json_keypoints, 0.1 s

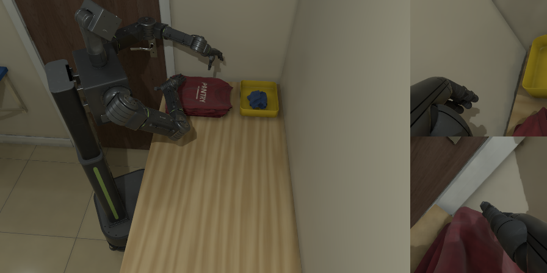R 430 221 62, 18 25 -95, 57 76 31, 24, tips 47 87 63, 22 118 85, 4 131 84, -15 119 85, -33 102 73. L 649 160 213, 10 4 -99, -93 -35 -10, 81, tips 12 10 103, 18 -89 104, 3 -90 106, -11 -90 102, -23 -88 86. Base. Camera 0 -1111 1265, 27 59 -76, 91 -41 1
{"right": {"points": [408.5, 191.7, 176.7, 417.3, 204.4, 55.7, 442.5, 238.3, 69.2], "thumb": [46.5, 87.2, 62.5], "index": [22.0, 117.8, 84.9], "middle": [3.7, 130.6, 84.0], "ring": [-14.9, 119.1, 85.2], "little": [-33.2, 102.3, 72.9]}, "left": {"points": [636.8, 155.6, 332.4, 601.8, 142.4, 207.8, 695.3, 178.0, 218.3], "thumb": [12.2, 10.1, 103.3], "index": [17.7, -89.2, 104.2], "middle": [3.2, -89.7, 105.5], "ring": [-10.6, -90.0, 102.4], "little": [-23.2, -87.8, 85.7]}, "base": [0.0, 0.0, 0.000]}

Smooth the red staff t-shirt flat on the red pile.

{"right": {"points": [419.3, 225.7, 172.4, 429.0, 238.9, 51.5, 454.2, 272.6, 65.3], "thumb": [46.7, 87.1, 62.6], "index": [22.2, 120.1, 81.6], "middle": [3.4, 130.0, 84.8], "ring": [-15.2, 121.6, 81.8], "little": [-34.0, 103.6, 70.7]}, "left": {"points": [636.8, 155.4, 332.4, 601.8, 142.3, 207.7, 695.3, 177.9, 218.3], "thumb": [12.3, 10.5, 103.7], "index": [17.6, -89.3, 104.4], "middle": [3.3, -89.9, 105.5], "ring": [-10.5, -90.2, 102.4], "little": [-23.2, -88.5, 85.7]}}
